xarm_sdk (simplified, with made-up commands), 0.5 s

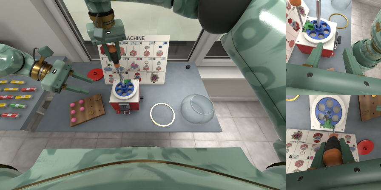R 497 116 293, 0 1 -100, -31 95 1, 29. L 389 226 236, -2 -80 -60, -100 2 0, 46. Base. Head 0 60. Camera 157 0 557, 50 0 -86, -1 -100 0
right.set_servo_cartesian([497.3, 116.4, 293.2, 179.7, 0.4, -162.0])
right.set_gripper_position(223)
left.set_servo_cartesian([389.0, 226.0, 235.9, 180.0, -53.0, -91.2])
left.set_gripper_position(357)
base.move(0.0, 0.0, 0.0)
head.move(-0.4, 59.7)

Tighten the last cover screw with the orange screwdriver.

right.set_servo_cartesian([496.9, 116.3, 290.4, 179.4, 0.3, -172.2])
right.set_gripper_position(147)
left.set_servo_cartesian([389.2, 226.0, 235.5, 179.9, -53.0, -91.2])
base.move(0.2, -0.1, 0.0)
